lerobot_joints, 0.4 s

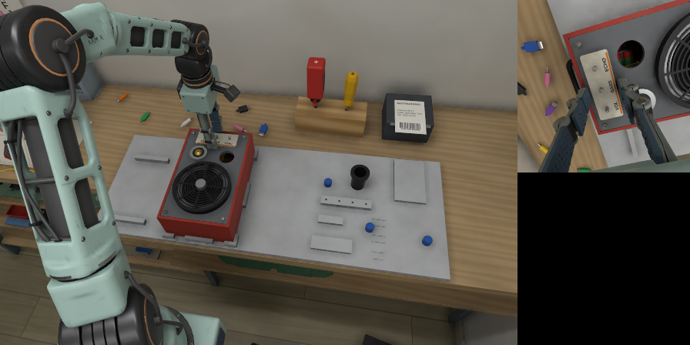R joints -23 37 -28 97 21 51 77, 548 23 129, 1 0 -100, -100 2 -1, 44. Torso joints 397. Base. Camera -47 -259 862, 55 17 -82, 17 -98 -9
{"j1.pos": -23.4, "j2.pos": 37.0, "j3.pos": -28.4, "j4.pos": 96.9, "j5.pos": 21.5, "j6.pos": 51.2, "j7.pos": 77.4, "grip.pos": 32, "t1.pos": 397.4, "forward.pos": 0.0, "left.pos": 0.0, "turn_left.pos": 0.0}

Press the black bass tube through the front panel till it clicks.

{"j1.pos": -23.5, "j2.pos": 37.3, "j3.pos": -28.5, "j4.pos": 96.5, "j5.pos": 21.3, "j6.pos": 51.6, "j7.pos": 77.6, "grip.pos": 38, "t1.pos": 397.4, "forward.pos": 0.0, "left.pos": 0.1, "turn_left.pos": 0.0}
